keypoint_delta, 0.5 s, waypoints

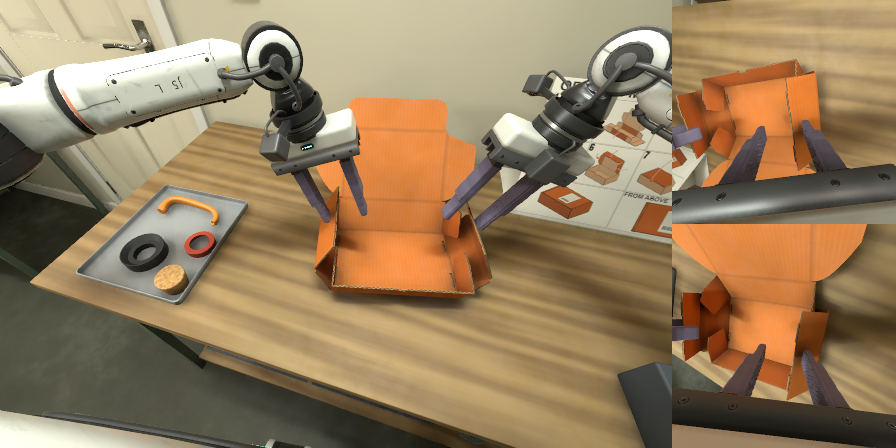R 226 352 327, -34 94 2, 94 34 -6, 58. L 13 353 342, 33 94 -2, -94 33 6, 58. Base. Head 9 49. Camera 1296, 0 75 66, 100 0 0

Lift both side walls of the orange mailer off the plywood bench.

R546471497507504500499499500 L454471503501498500493503500 B500500500 E500500
